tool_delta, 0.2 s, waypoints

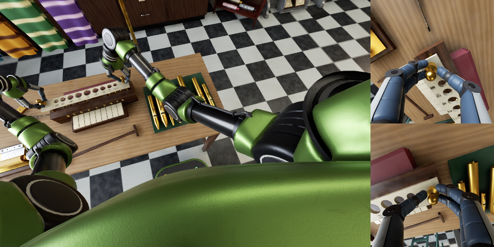R -323 602 485, 1 100 -1, 100 -1 9, 16, tips 0 -18 144, 12 15 146, -12 16 146. L -697 603 351, 0 100 -2, 25 2 97, 15, tips 0 16 144, 12 -16 146, -12 -15 146. Base. Head -16 68. Camera 751, 0 93 37, 100 0 0

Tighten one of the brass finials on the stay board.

R500499499502500547485t500502499i500498499m500498499 L499500498498500548486t500497499i500503499m500502499 B500500500
